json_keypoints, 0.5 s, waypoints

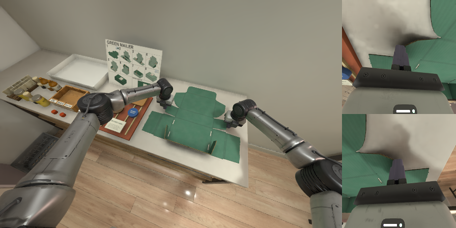R 628 -215 855, 0 -1 -100, -3 -100 1, 0. L 639 194 856, 1 1 -100, -3 -100 -1, 0. Base. Head 18 58. Camera 226 21 1471, 50 16 -85, 31 -95 0
{"right": {"points": [628.2, -213.4, 974.5, 628.5, -204.5, 854.4, 627.9, -224.5, 854.6]}, "left": {"points": [638.3, 193.1, 975.9, 639.1, 184.3, 855.8, 639.6, 204.3, 856.0]}, "base": [0.0, 0.0, 0.000], "head": [0.315, 1.012]}

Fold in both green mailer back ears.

{"right": {"points": [628.0, -201.2, 1002.6, 628.1, -191.3, 882.6, 627.6, -211.3, 882.6]}, "left": {"points": [637.9, 181.9, 1003.7, 638.7, 171.4, 883.7, 639.2, 192.8, 883.7]}, "base": [-0.1, -0.4, 0.000]}
